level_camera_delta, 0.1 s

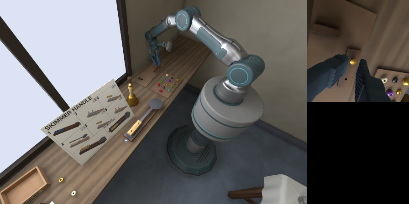R 91 809 1008, 31 93 -19, 80 -37 -48, 18. Base. Camera 863, 4 81 59, 100 -5 0

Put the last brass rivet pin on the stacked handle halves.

R499500498 B500500500
